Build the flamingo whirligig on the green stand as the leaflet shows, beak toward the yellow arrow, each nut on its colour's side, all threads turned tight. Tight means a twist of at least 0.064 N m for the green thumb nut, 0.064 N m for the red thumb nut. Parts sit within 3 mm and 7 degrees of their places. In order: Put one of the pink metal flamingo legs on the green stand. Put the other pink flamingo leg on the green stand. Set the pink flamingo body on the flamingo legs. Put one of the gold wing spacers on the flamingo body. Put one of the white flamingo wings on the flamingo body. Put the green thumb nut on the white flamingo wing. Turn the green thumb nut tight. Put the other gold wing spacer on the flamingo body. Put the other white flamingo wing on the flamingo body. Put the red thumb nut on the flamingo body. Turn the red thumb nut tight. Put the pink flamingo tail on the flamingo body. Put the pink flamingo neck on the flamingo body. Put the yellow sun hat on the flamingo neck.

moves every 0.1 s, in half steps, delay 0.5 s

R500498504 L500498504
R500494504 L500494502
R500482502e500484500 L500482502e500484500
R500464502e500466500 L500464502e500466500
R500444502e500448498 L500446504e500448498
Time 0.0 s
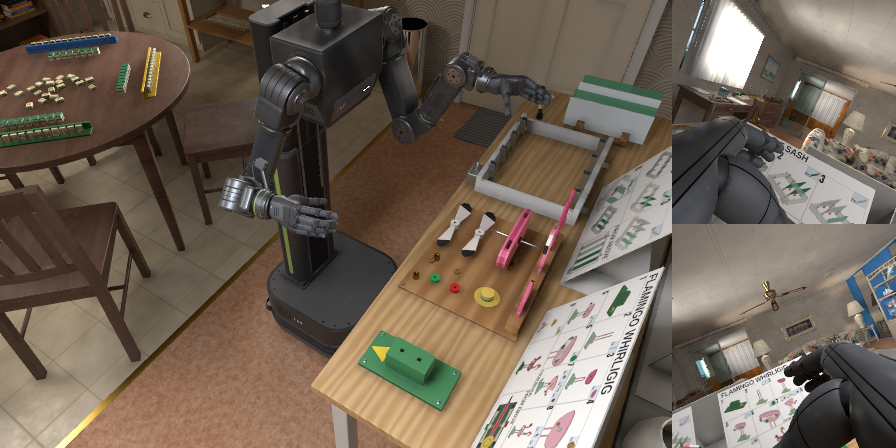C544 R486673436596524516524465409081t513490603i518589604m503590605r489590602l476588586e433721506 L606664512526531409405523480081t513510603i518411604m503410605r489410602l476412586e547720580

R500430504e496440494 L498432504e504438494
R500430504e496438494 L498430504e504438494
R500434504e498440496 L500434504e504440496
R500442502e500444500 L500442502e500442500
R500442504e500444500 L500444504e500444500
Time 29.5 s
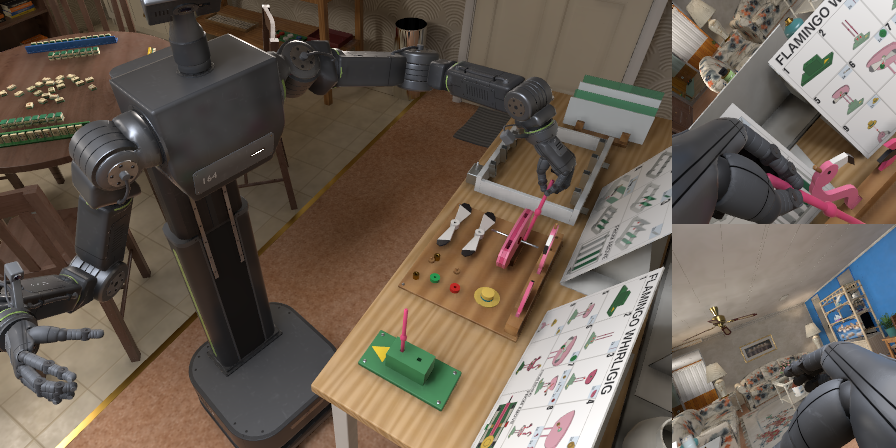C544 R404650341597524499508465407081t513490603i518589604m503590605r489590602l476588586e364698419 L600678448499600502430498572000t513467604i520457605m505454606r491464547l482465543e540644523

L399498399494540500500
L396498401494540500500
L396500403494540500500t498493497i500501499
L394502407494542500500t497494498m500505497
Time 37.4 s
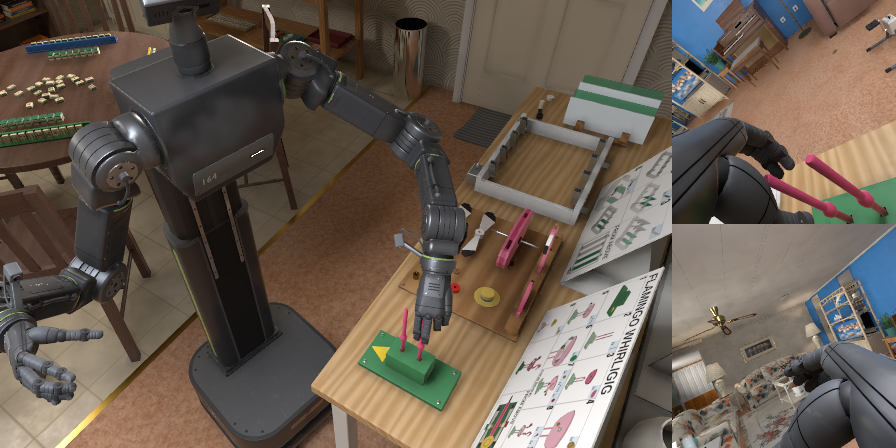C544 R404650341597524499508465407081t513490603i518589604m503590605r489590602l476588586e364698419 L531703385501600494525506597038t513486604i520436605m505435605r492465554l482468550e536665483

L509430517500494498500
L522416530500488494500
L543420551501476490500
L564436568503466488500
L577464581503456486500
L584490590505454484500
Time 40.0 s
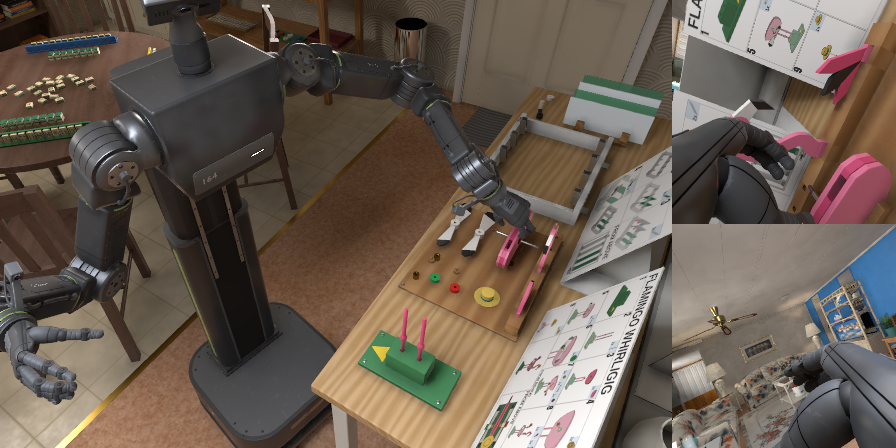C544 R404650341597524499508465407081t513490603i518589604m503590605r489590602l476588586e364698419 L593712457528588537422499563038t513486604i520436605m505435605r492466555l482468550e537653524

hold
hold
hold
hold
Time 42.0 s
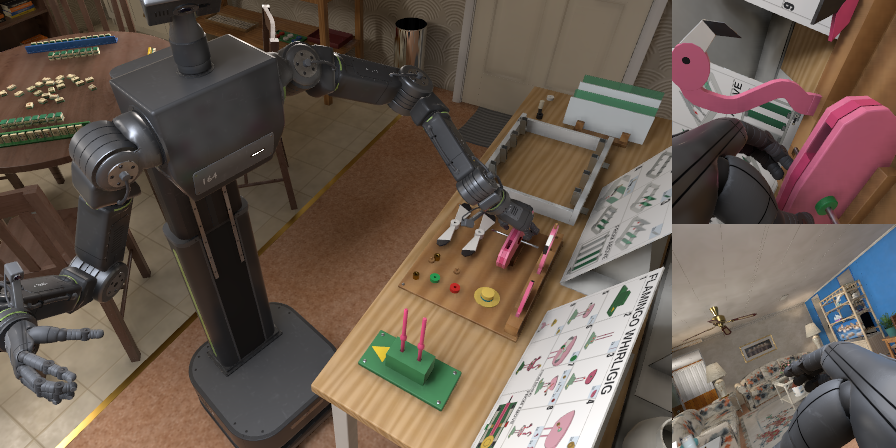C544 R404650341597524499508465407081t513490603i518589604m503590605r489590602l476588586e364698419 L601725467528587541417501556038t513486604i520436605m505435605r492466555l482468550e535658523

Lt500495500i500505500m500505500
hold
Lm500505500
Lt500496500i500504500m500505500
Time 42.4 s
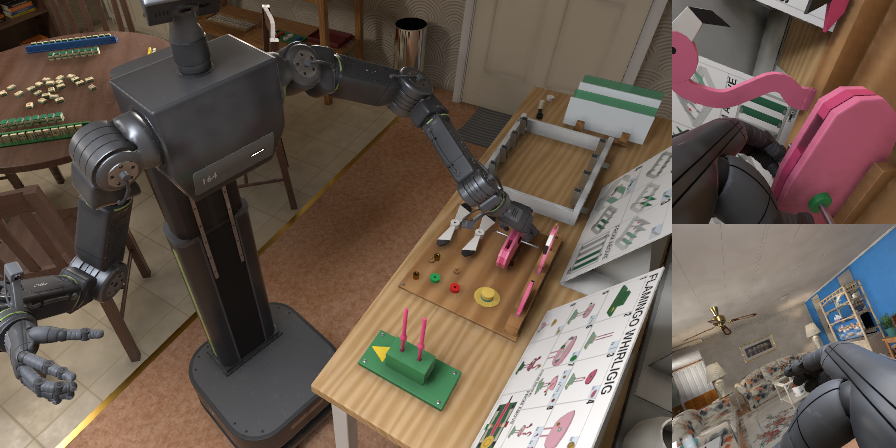C544 R404650341597524499508465407081t513490603i518589604m503590605r489590602l476588586e364698419 L601727468528587541417500556038t513486604i520436605m505435605r492466555l482468550e535658523

Lt500496500i500504500m500505500
Li500504500m500506500
Lt499496500i500504500m500506500
Lt499496500i500504500m500506500
Lt500501500i500504500m500500499
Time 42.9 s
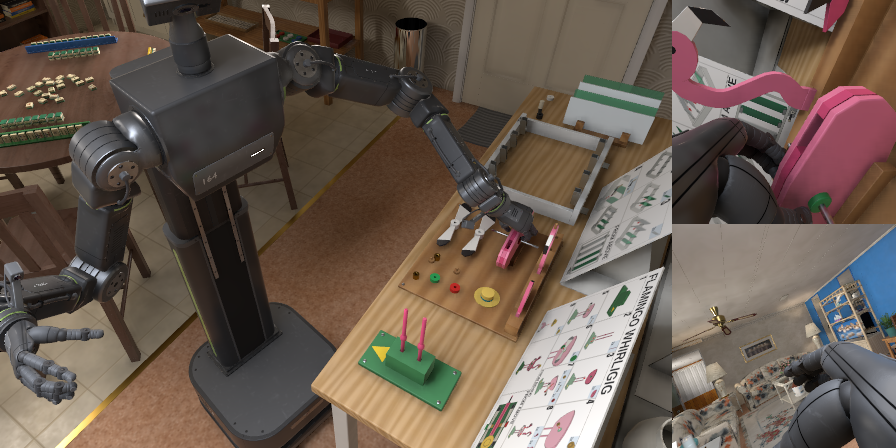C544 R404650341597524499508465407081t513490603i518589604m503590605r489590602l476588586e364698419 L601727468528587541417500556028t513481604i520441605m505441605r492466555l482468550e535658523

Li500505500
Lt501490498i499503499m500506498
Lt501480494i499506497m499511496r500500498l500499498
Lt502473491i498510496m499513495l500500498
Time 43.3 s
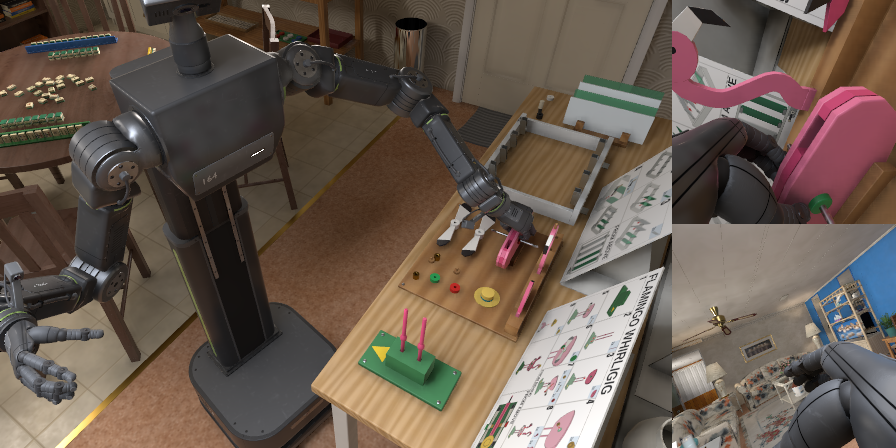C544 R404650341597524499508465407081t513490603i518589604m503590605r489590602l476588586e364698419 L601727468528587541417501556020t513478605i520446605m506447606r492466555l482468550e535658523

Lt502475491i498511496r500500497
Li498512496l501500498
Lr500500498
Lr500500498l501499498
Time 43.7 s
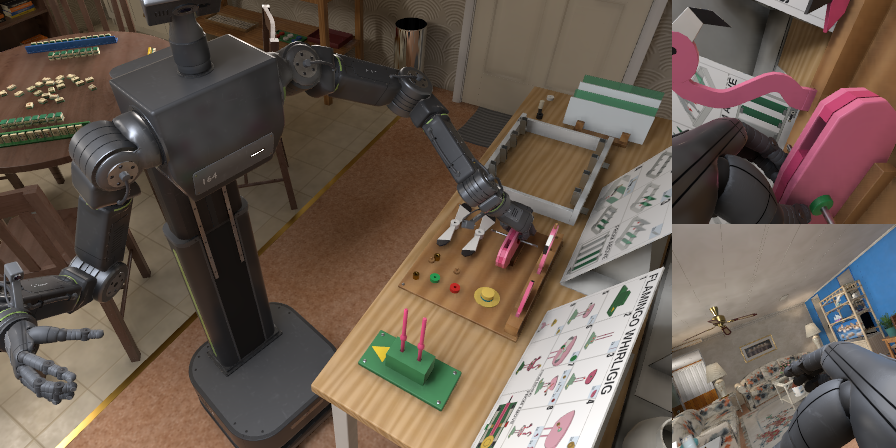C544 R404650341597524499508465407081t513490603i518589604m503590605r489590602l476588586e364698419 L601727468528587541417501556018t513478605i520447605m506448605r492466555l482467549e535658523

hold
Lr500500498l500500498
hold
L498494502m499513494r500500498l500500498
L498476502
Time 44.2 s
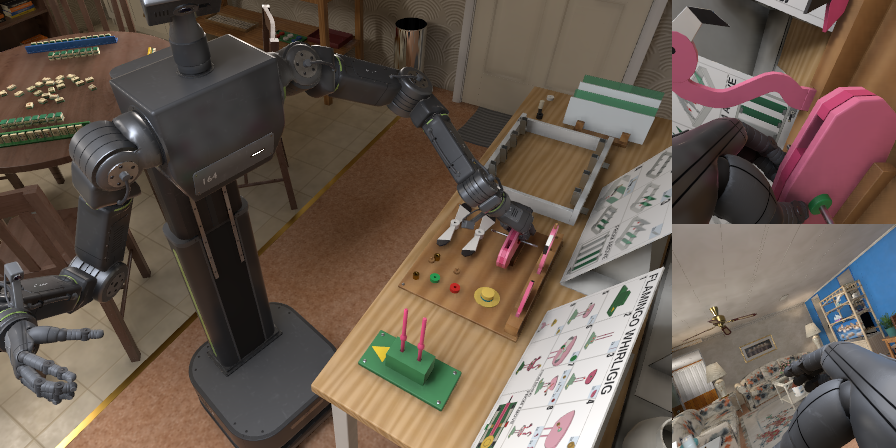C544 R404650341597524499508465407081t513490603i518589604m503590605r489590602l476588586e364698419 L601727468528587541417501556017t513477604i520446605m505448605r492466551l483467545e535658523

L496452500
L490424495500504500500t502477492r499499499l500499500
L479406487500512502500
L458406471502524504500
L439416456504536504500
L422428443506546506500r500499499l500499499
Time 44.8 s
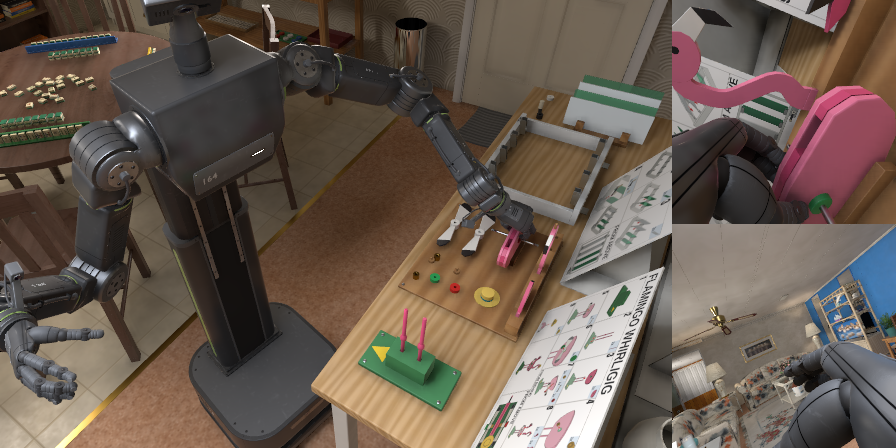C544 R404650341597524499508465407081t513490603i518589604m503590605r489590602l476588586e364698419 L601724468528586541417501556017t513477604i520446605m504448605r492466548l483467543e535657524

L412434434506550506500
L409436424504552504500
L405438415504552504500
L406438407502552504500
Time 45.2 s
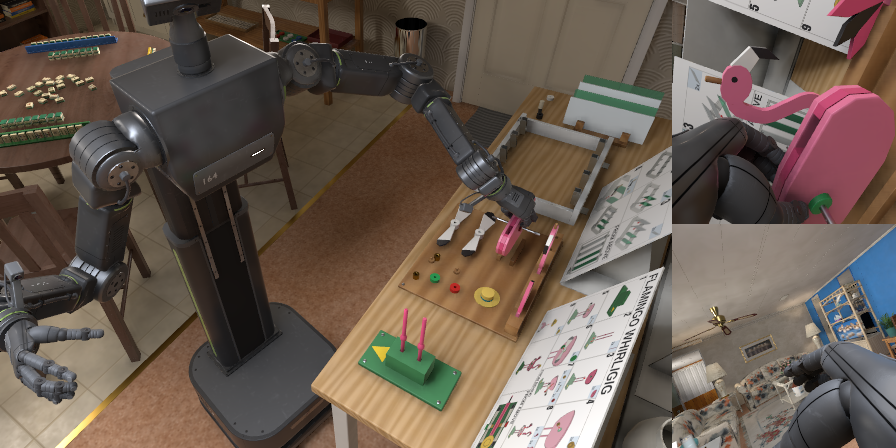C544 R404650341597524499508465407081t513490603i518589604m503590605r489590602l476588586e364698419 L596711464532587539423499564017t513477604i519446605m504448605r491465548l482466544e536650529

L406438401500550504500e514502467
L411438398498550502500
L413438394498548502500
L413438394498548502500
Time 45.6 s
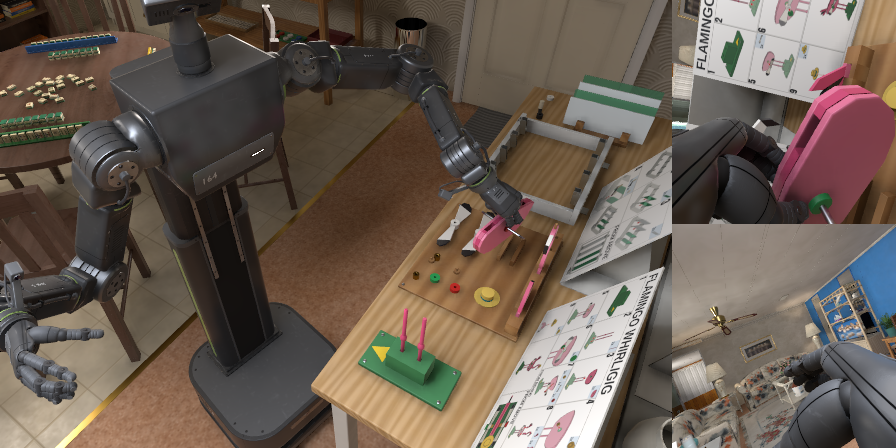C544 R404650341597524499508465407081t513490603i518589604m503590605r489590602l476588586e364698419 L583701452539586531444496583017t513477604i519446605m504448605r491465547l482465543e536647530

L413438392496548502500
L415438394496548500500
L413438396496548500500
L413440400496550500500t501477492m500514494r500499500
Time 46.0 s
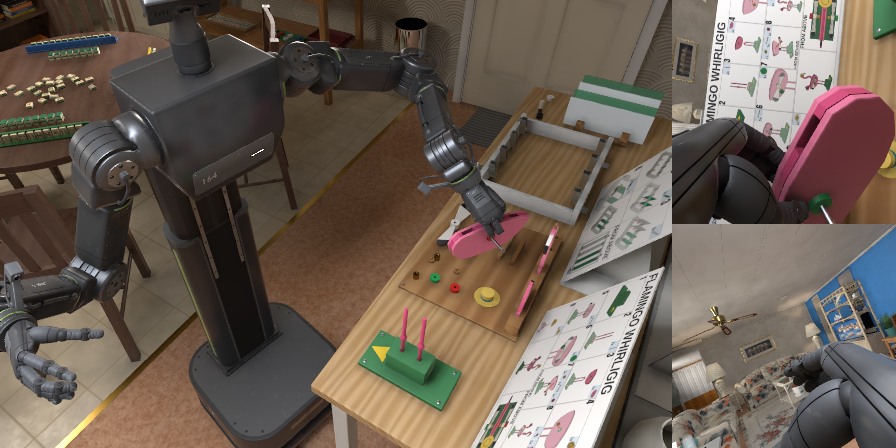C544 R404650341597524499508465407081t513490603i518589604m503590605r489590602l476588586e364698419 L569691436545587520468495595017t513477604i519446605m504448605r492465547l482465543e539648524

L412442404496550502500
L412448410496552502500
L414454414498552500500e507492420
L417464420498552500500e503494424
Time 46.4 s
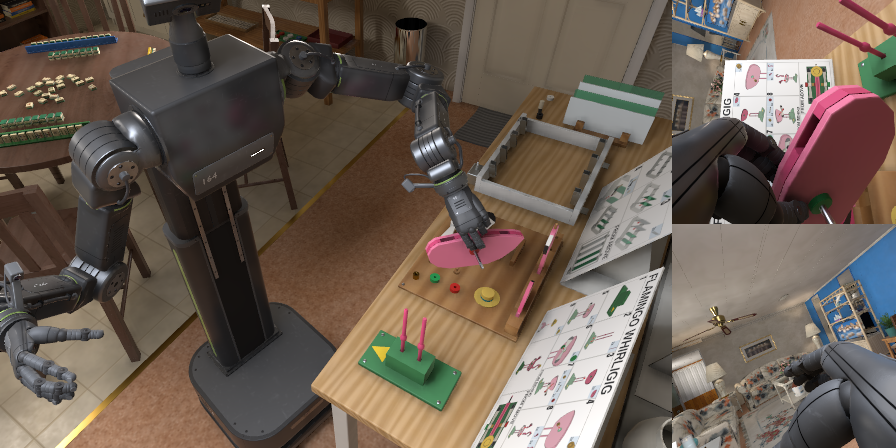C544 R404650341597524499508465407081t513490603i518589604m503590605r489590602l476588586e364698419 L558683420548587508491496599017t513477604i519446605m504448605r492465547l482465543e541650516

L421472425498552498500e501494430
L422480431496550500500
L430492437496546498500
L447516454496534500500
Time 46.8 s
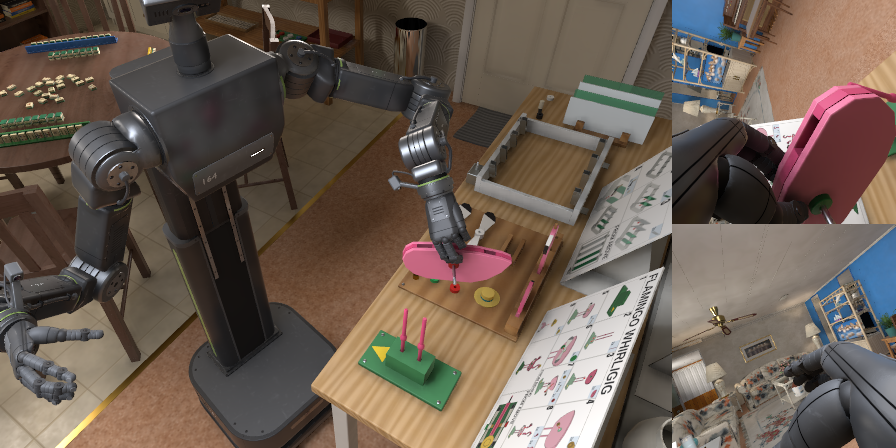C544 R404650341597524499508465407081t513490603i518589604m503590605r489590602l476588586e364698419 L542673402548588491522498598017t512477604i520446605m505448606r492464547l482465543e543652499

L468538474498522500500
L485538491
hold
hold
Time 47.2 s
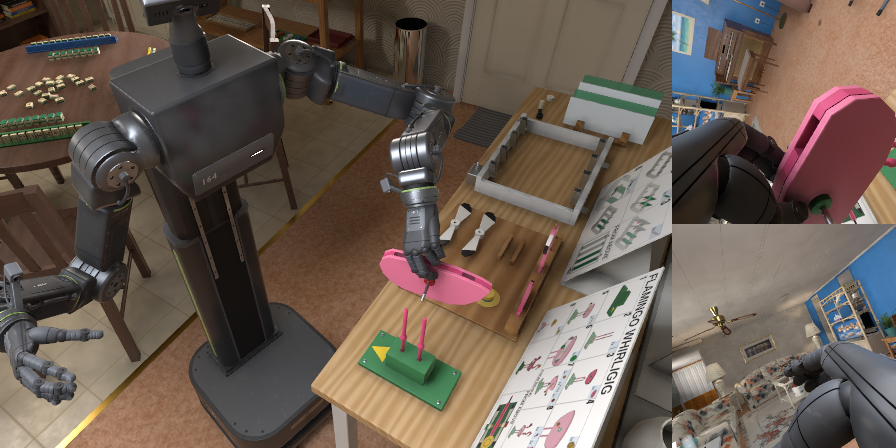C544 R404650341597524499508465407081t513490603i518589604m503590605r489590602l476588586e364698419 L530670390544587478548498588017t512477604i520446605m505448606r492464547l482465543e543651488

hold
hold
hold
hold
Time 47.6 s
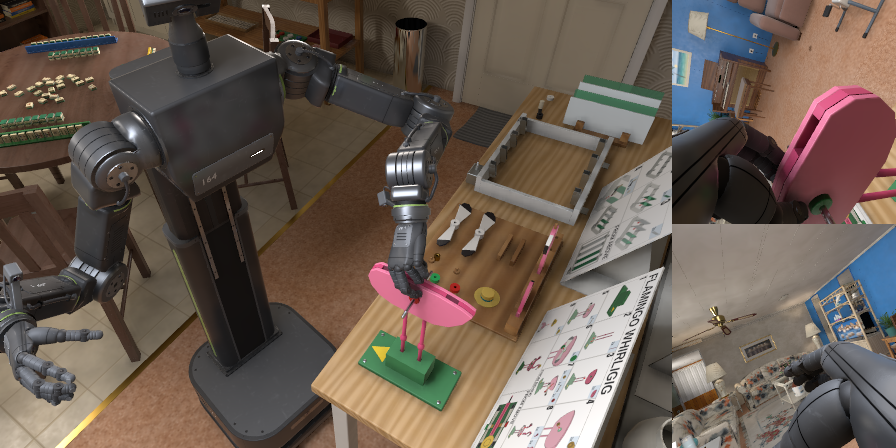C544 R404650341597524499508465407081t513490603i518589604m503590605r489590602l476588586e364698419 L526675386542587473556499583017t512477604i520446605m505448606r492464547l482465543e541654485

hold
L502498504
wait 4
L500500502
L500504502t501478492m500514492
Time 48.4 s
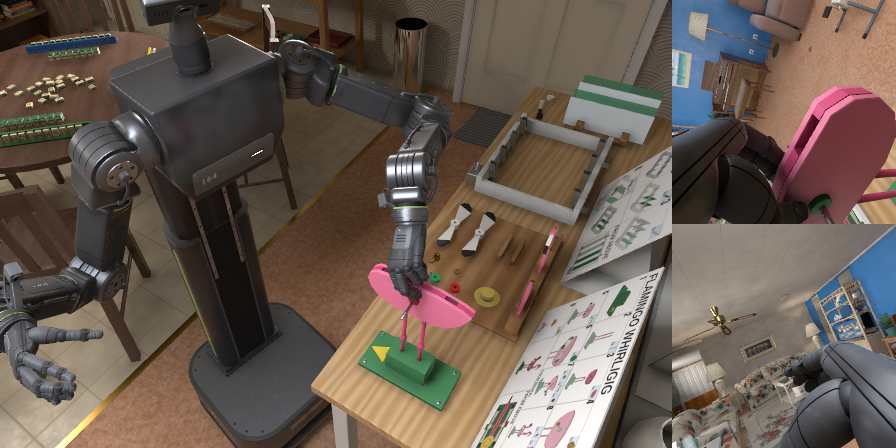C544 R404650341597524499508465407081t513490603i518589604m503590605r489590602l476588586e364698419 L526676386542587473556499583017t512477604i520446605m505448606r492464547l482465543e541654486

L502508502
L500510504
L500512504
L500512504t501476492i499509497m498513494
L500512504498500498500
L500498502500500500500
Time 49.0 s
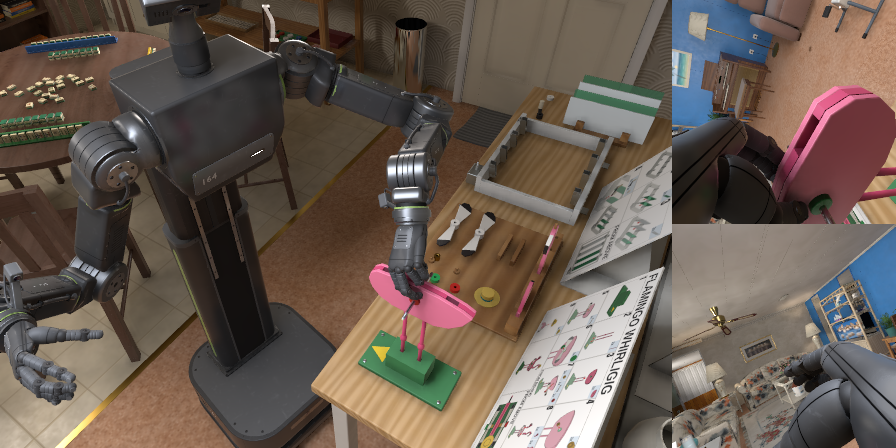C544 R404650341597524499508465407081t513490603i518589604m503590605r489590602l476588586e364698419 L526676386542587473556499583017t512477604i519447605m506448605r492464547l482465543e541654486

hold
hold
Lt503476492i499508497m498514493
hold
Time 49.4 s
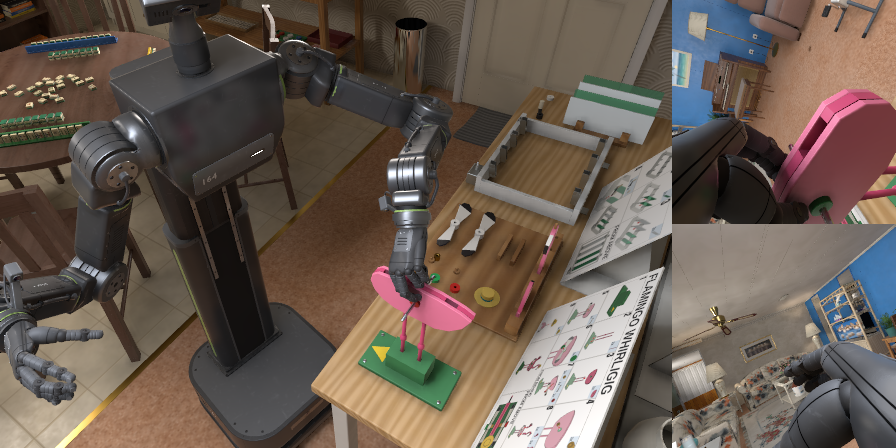C544 R404650341597524499508465407081t513490603i518589604m503590605r489590602l476588586e364698419 L526678386542587473556499583017t512477604i520449605m507448605r492464547l482465543e541655486

hold
hold
hold
L498498502
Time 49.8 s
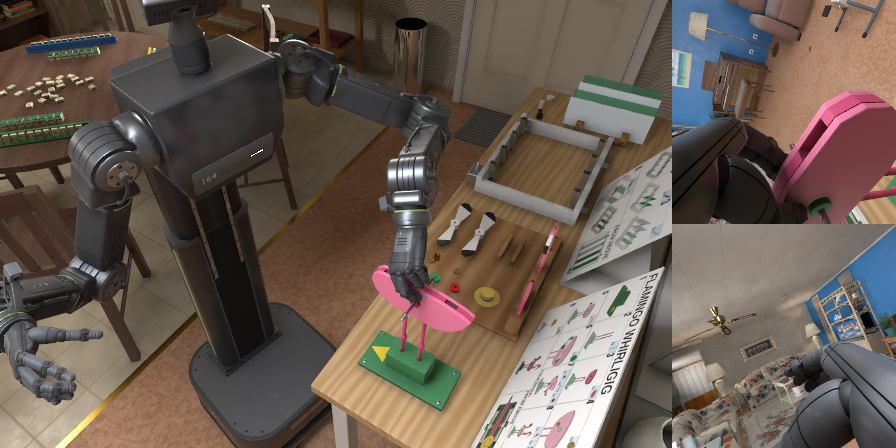C544 R404650341597524499508465407081t513490603i518589604m503590605r489590602l476588586e364698419 L527678386542587473556499583017t511477604i520449605m506448605r492464547l482465543e541655486

L496496502
L494498502
L496502502
L498506504
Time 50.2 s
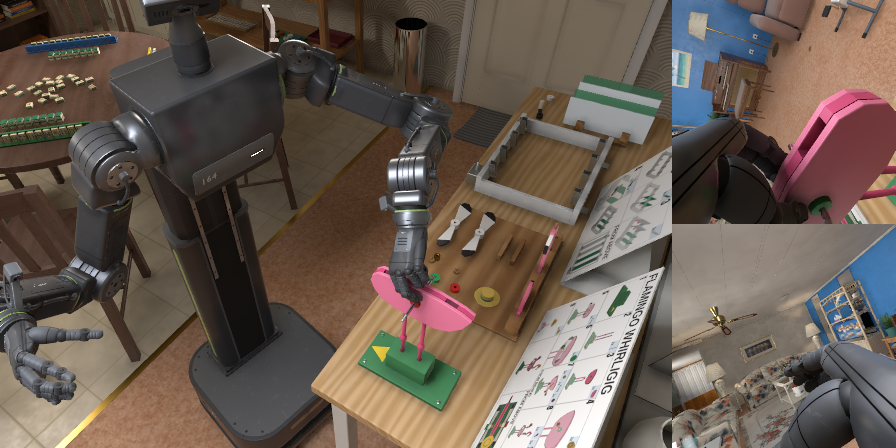C544 R404650341597524499508465407081t513490603i518589604m503590605r489590602l476588586e364698419 L527678386542587473556499583017t512477605i520448605m505448605r492464547l482465543e541655486

L498510504
L500512504498498500500
L500498502500500500500
L502496500
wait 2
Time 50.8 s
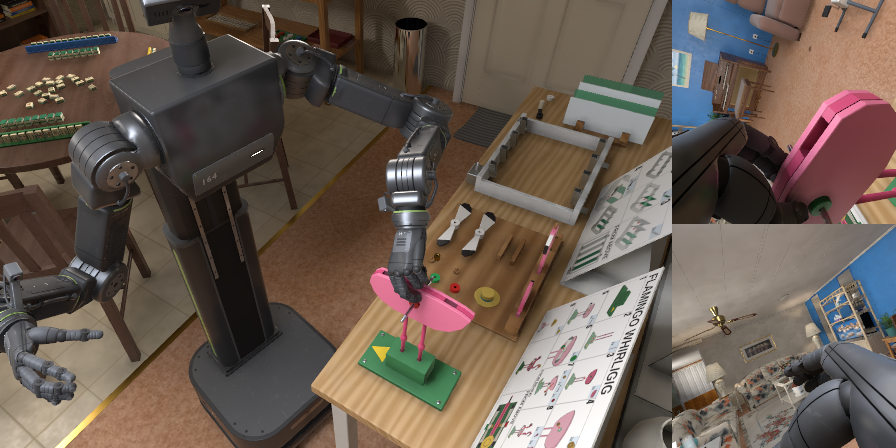C544 R404650341597524499508465407081t513490603i518589604m503590605r489590602l476588586e364698419 L526678386542587473556499583017t512477605i520448605m505448605r492464547l482465543e541655486

hold
Lt504476492m499514493
L498496502
L498492502
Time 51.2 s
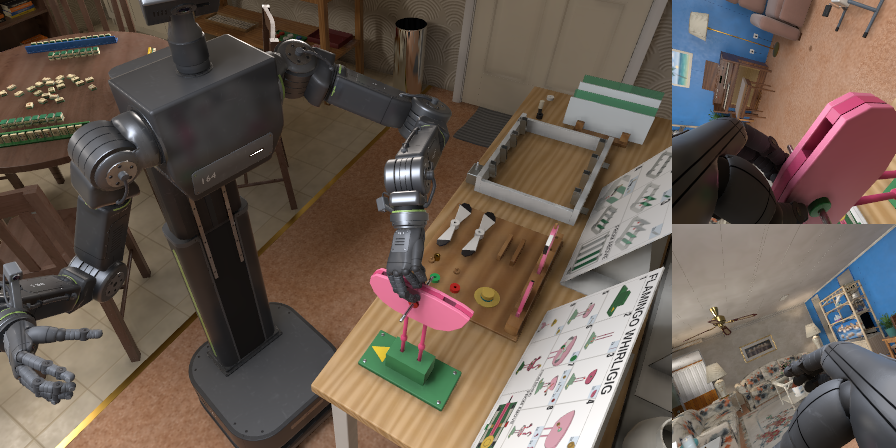C544 R404650341597524499508465407081t513490603i518589604m503590605r489590602l476588586e364698419 L526678386542587473556499583017t512477605i520448605m505448605r492464547l482465543e541655486

L498488502
hold
hold
Lt500476491
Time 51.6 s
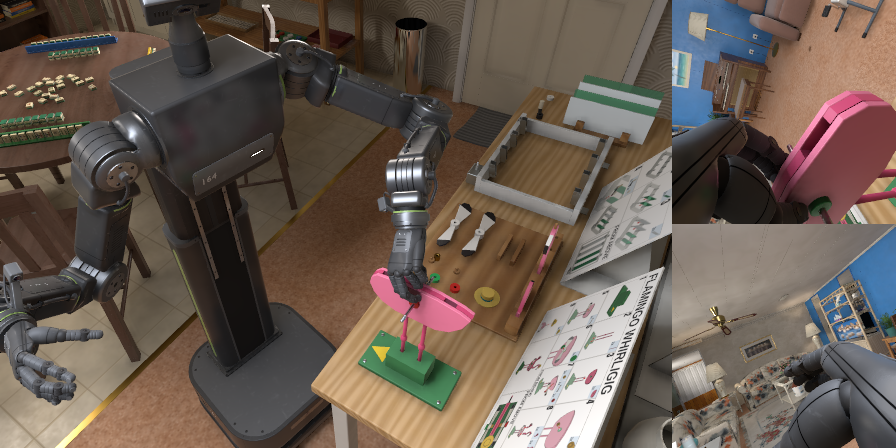C544 R404650341597524499508465407081t513490603i518589604m503590605r489590602l476588586e364698419 L526678386542587473556499583017t512477605i520448605m504449605r492464547l482465543e541655486

hold
hold
L502494502508504499500
L504490502514508499500
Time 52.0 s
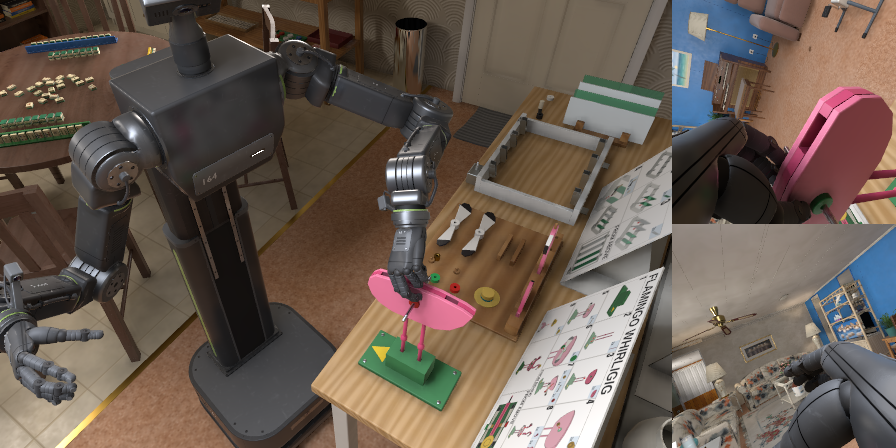C544 R404650341597524499508465407081t513490603i518589604m503590605r489590602l476588586e364698419 L526677386542587473556499583017t514478605i520448605m504449605r492464547l482465543e541655486

L502490502514508499500
L500494502508506499500
Lt499476491
hold
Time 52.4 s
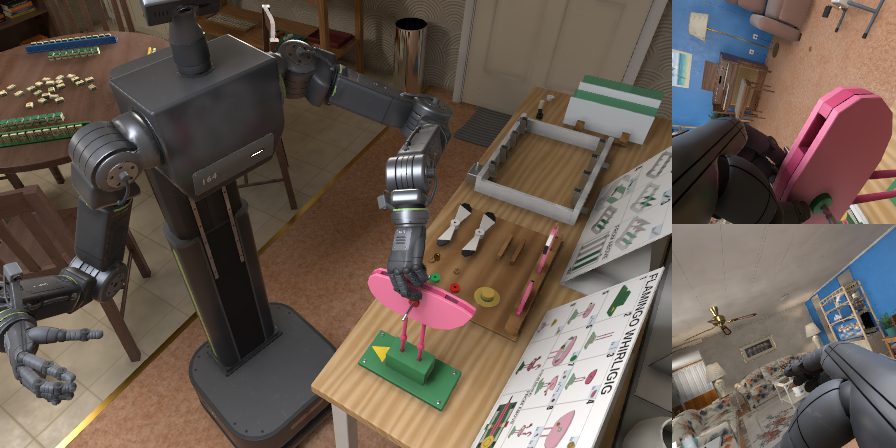C544 R404650341597524499508465407081t513490603i518589604m503590605r489590602l476588586e364698419 L526677386542587473556499583017t514477605i520448605m504449605r492464547l482465543e541654485

hold
hold
L498500506
L496502506
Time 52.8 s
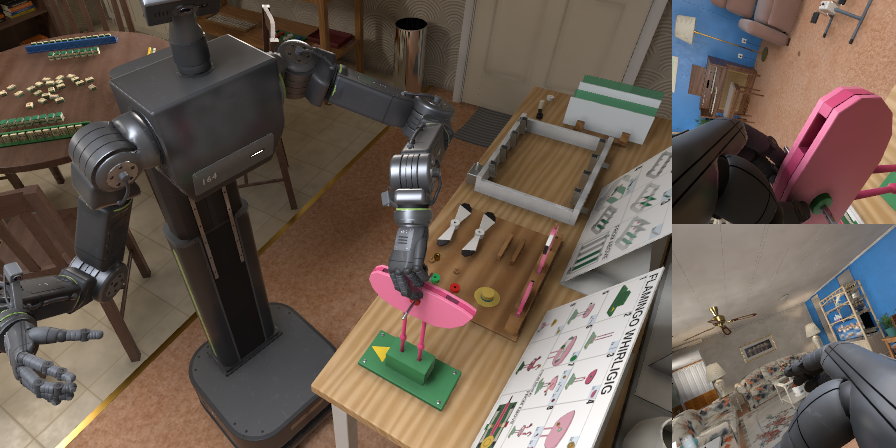C544 R404650341597524499508465407081t513490603i518589604m503590605r489590602l476588586e364698419 L526676386541588477559493580017t514477605i520448605m504449605r492464547l482465543e541652483

L495506508
L496508506
L498508504
L498508502
L500508502
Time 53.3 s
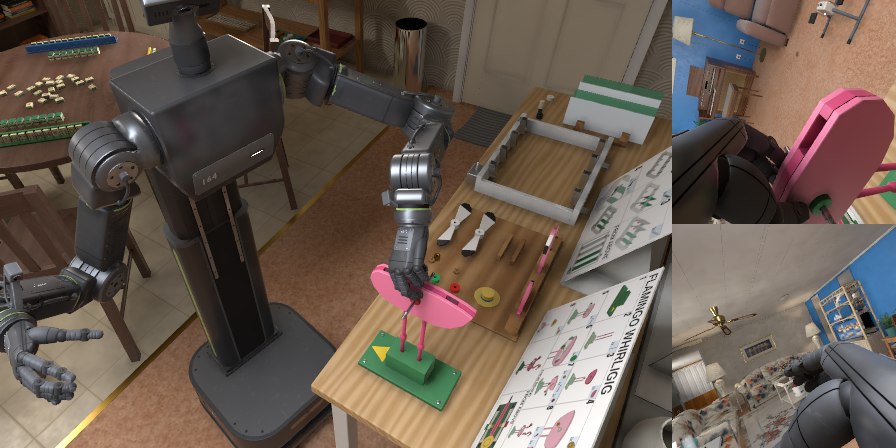C544 R404650341597524499508465407081t513490603i518589604m503590605r489590602l476588586e364698419 L526676386542588477560493580017t513477605i520448605m504449605r492464547l482465543e541652484

L500508502
hold
hold
Lt499476491i498509497
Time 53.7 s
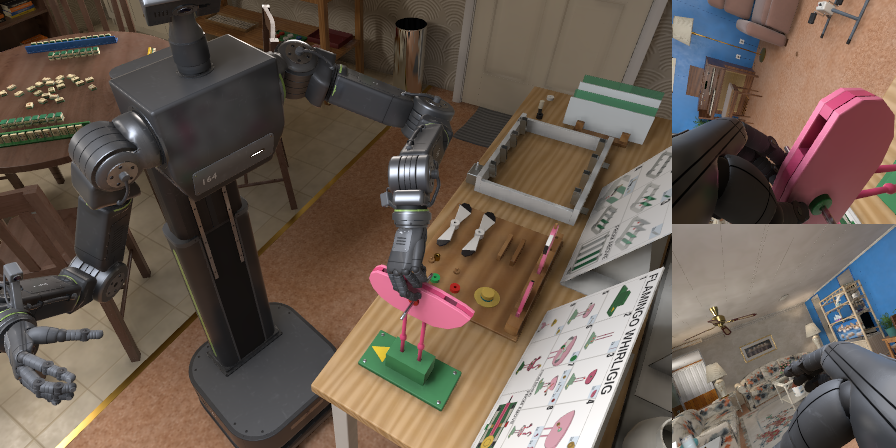C544 R404650341597524499508465407081t513490603i518589604m503590605r489590602l476588586e364698419 L526677387542588477560493580017t513477605i520448605m504449605r492464547l482465543e541653484

hold
hold
hold
L498500504
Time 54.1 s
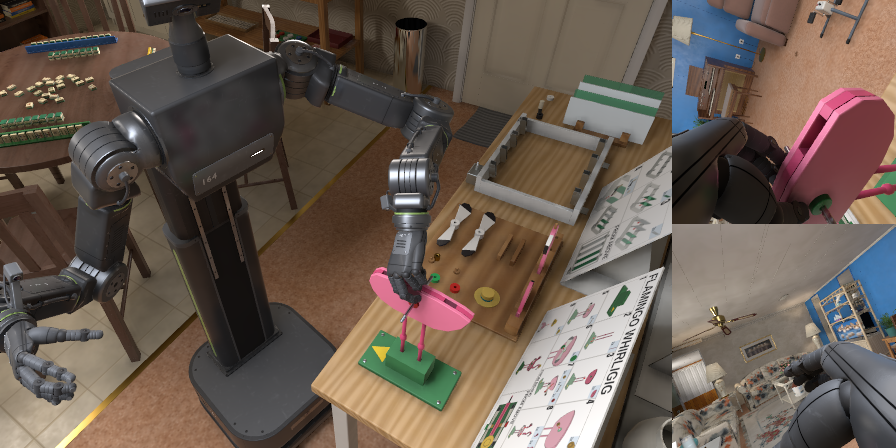C544 R404650341597524499508465407081t513490603i518589604m503590605r489590602l476588586e364698419 L526679387542588477560493580017t513477605i520448605m504449605r492464547l482465543e541654484

L498506504
L498510504500500502500
L500512502
L500512502500498502500
L500512502
L498514502498498502500
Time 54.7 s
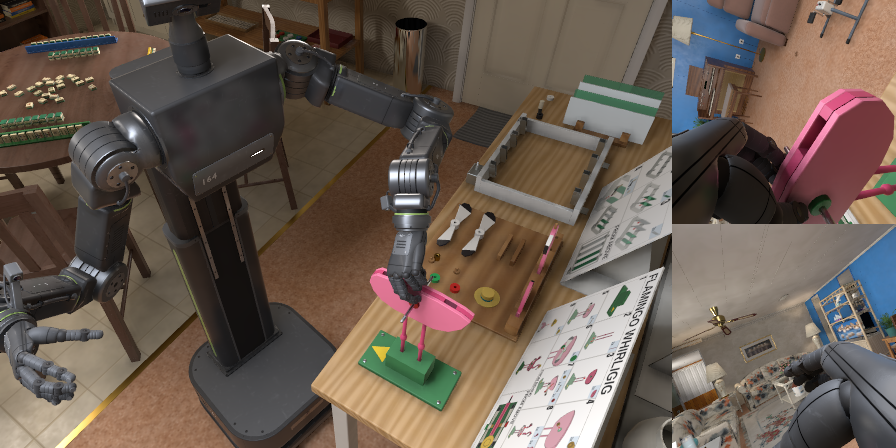C544 R404650341597524499508465407081t513490603i518589604m503590605r489590602l476588586e364698419 L526679387542588477560493580017t512477605i519448605m504449605r492464547l482465543e541654484

L500514502
L500514504
L500512504t499477492m501514493
L498512504
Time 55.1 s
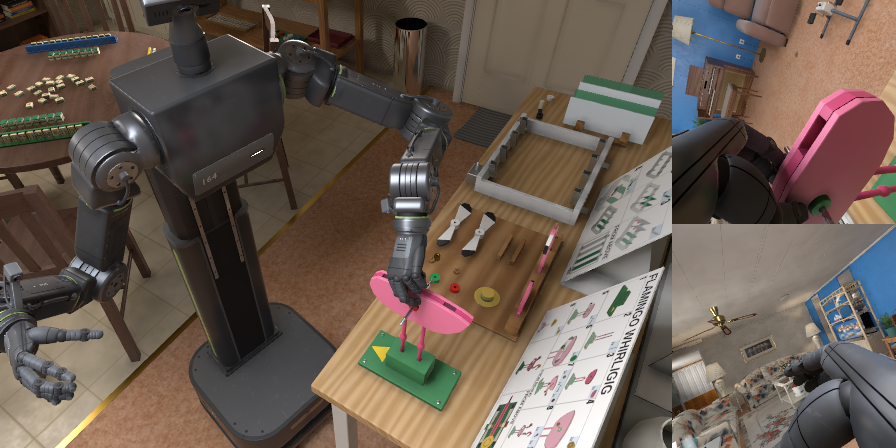C544 R404650341597524499508465407081t513490603i518589604m503590605r489590602l476588586e364698419 L526682387541588477559494580017t512477605i519448605m504449605r492464547l482465543e541655485

hold
hold
hold
L500500502500500502500
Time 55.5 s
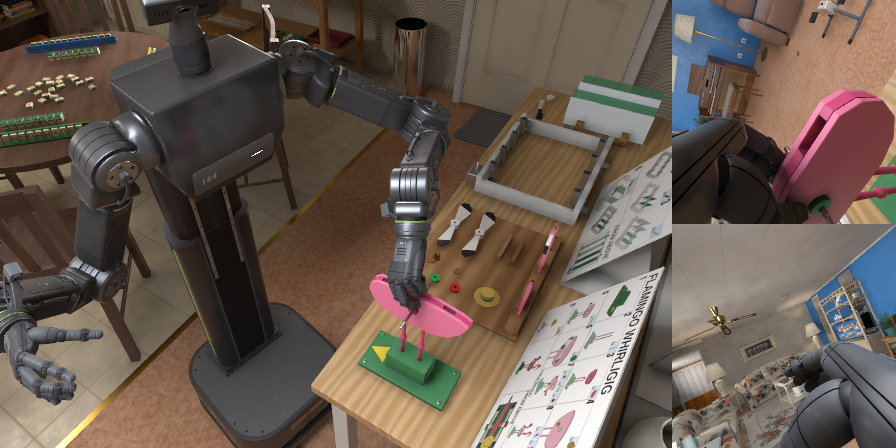C544 R404650341597524499508465407081t513490603i518589604m503590605r489590602l476588586e364698419 L526684387540588477559495581017t512477605i519448605m504449605r492464547l482465543e540656486

hold
hold
Li500507498m499512494
Lt499489497i500503499m499506497
Lt500501500i499500500m500501500
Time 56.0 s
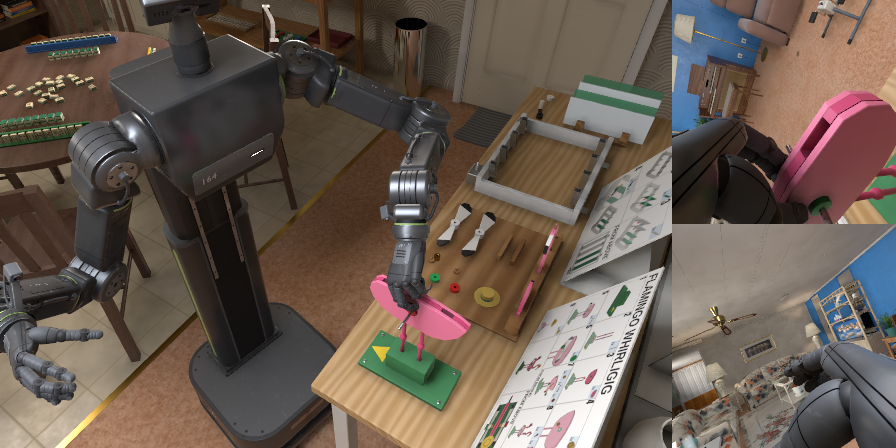C544 R404650341597524499508465407081t513490603i518589604m503590605r489590602l476588586e364698419 L526685387540588476559495581017t512478605i519448605m506449605r492464547l482465543e540657486

Li499499500m500499500
Lt500501500i500498500m500499500
Lt500501500i500497500m500498500
Lt500503500i500496500m500497500
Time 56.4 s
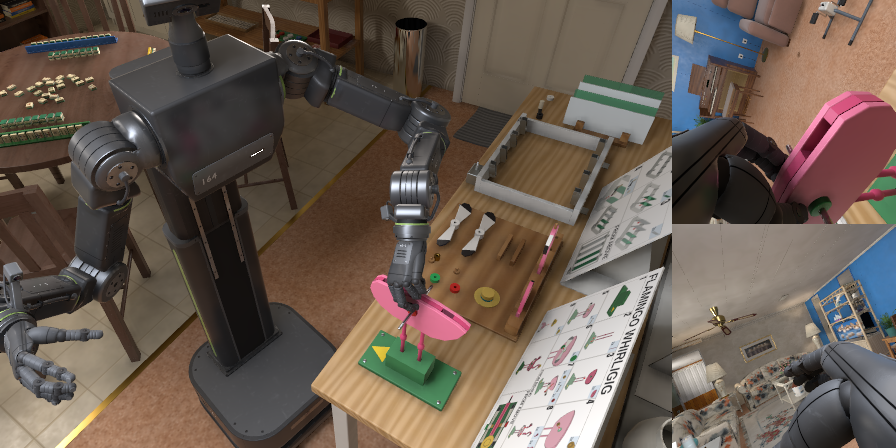C544 R404650341597524499508465407081t513490603i518589604m503590605r489590602l476588586e364698419 L526685387539589476559495581017t511478605i519448605m506449605r492464547l482465543e540657486

Lt501506499i500492500m500491500r500500502l500501501
Lt501504500i501494501r500502505l500502505
Lt501502500i501495501r500501503l500501503
Lt501499500r500502505l500501502
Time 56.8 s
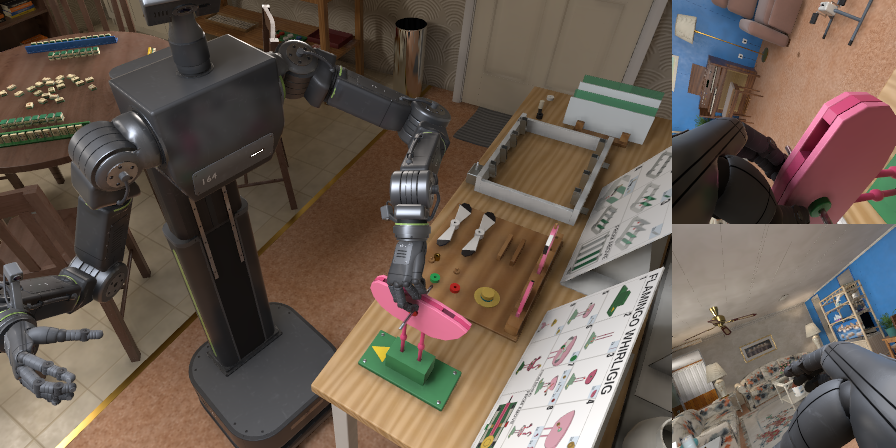C544 R404650341597524499508465407081t513490603i518589604m503590605r489590602l476588586e364698419 L526685387539589476559495581021t511480605i519447605m506447605r492464547l482465543e540657486

Lr500501504l501501502
Lm499500500r500501504l501501503
L493486508l501501502
L485464513l500500502
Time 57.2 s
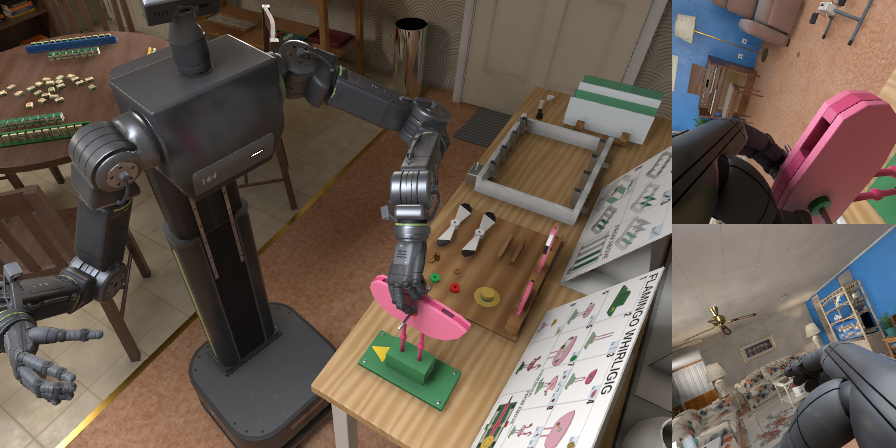C544 R404650341597524499508465407081t513490603i518589604m503590605r489590602l476588586e364698419 L526685387539589477559495581033t512485604i519439605m506439605r492465550l482466545e540657486

L484442529498492504500
L493430550495482510500
L505438569493470518500
L519460581491464521500
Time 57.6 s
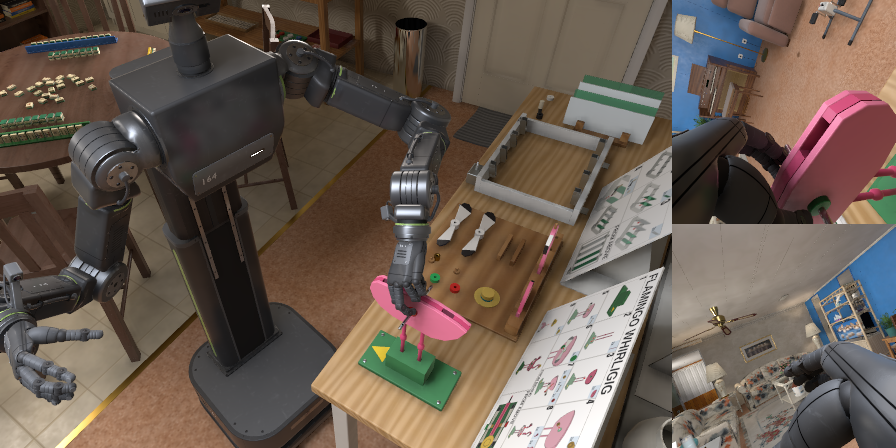C544 R404650341597524499508465407081t513490603i518589604m503590605r489590602l476588586e364698419 L526685387539589476559495581034t513484604i520438606m505438605r492466555l482468548e540657486

L530492592492460524500
L538526597494458524500
L541554599497458522500
L541574599501462520500
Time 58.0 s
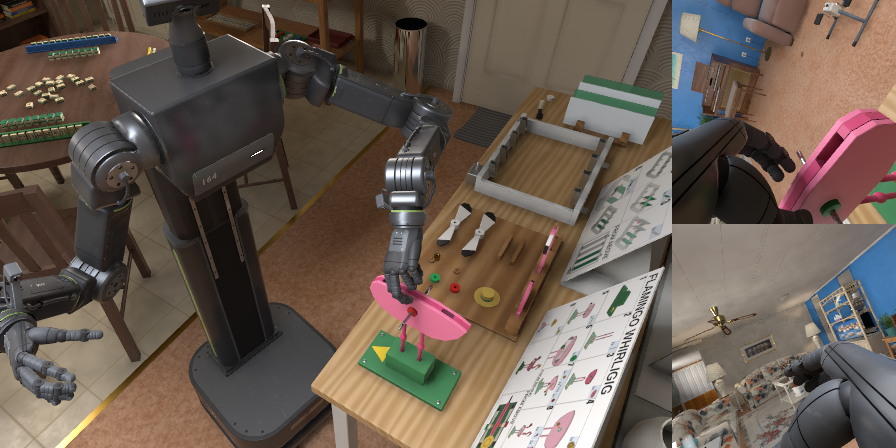C544 R404650340597524499508465407081t513490603i518589604m503590605r489590602l476588586e364698419 L524677391538590477555498584033t513484604i520438606m505438605r492466555l482468550e542654490

L541584599503464516500
L540590597503466516500
L540592597503468514500
L540590597503468514500
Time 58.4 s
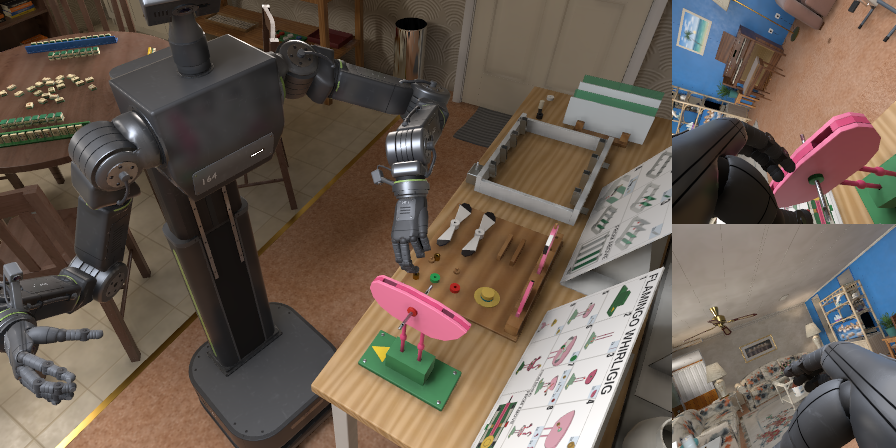C544 R404650341597524499508465407081t513490603i518589604m503590605r489590602l476588586e364698419 L528675404532592480538507592033t513484604i520438606m505438605r492466555l482467550e542653503

L542590597505468514500
L544588597505468516500
L546588597505466516500
L547586599503464518500
